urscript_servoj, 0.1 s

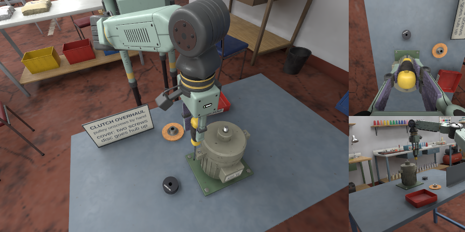R joints 35 115 -88 62 -68 103 116, 829 -13 281, 0 0 -100, -100 -6 0, 31. Torso joints 617. Base. Camera 1074 -124 628, -66 16 -74, 32 95 -8
servoj([0.6110, 2.0154, -1.5370, 1.0814, -1.1878, 1.8034, 2.0287])
rq_move(189)
set_torso([0.617])
set_base([0.000, 0.000, 0.0000])

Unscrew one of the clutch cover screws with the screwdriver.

rq_move(209)
